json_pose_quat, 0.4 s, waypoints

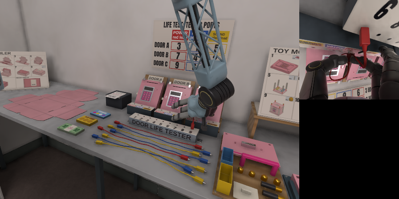R 789 455 75, 23 74 -64, -95 31 3, 5, tips 0 -16 157, 30 95 176, 0 12 160, -30 95 176. Base. Camera 375 -188 402, 27 90 -34, 96 -27 5
{"arm": {"position": [0.789, 0.455, 0.075], "rotation": [0.337, -0.526, 0.737, 0.258], "gripper": 0.005, "thumb": [0.000, -0.016, 0.157], "index": [0.030, 0.095, 0.176], "middle": [0.000, 0.012, 0.160], "ring": [-0.030, 0.095, 0.176]}, "base": [0.000, 0.000, 0.000]}

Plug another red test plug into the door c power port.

{"arm": {"position": [0.789, 0.455, 0.070], "rotation": [0.323, -0.560, 0.712, 0.273], "gripper": 0.000, "thumb": [0.000, -0.001, 0.149], "middle": [0.000, -0.013, 0.144]}}
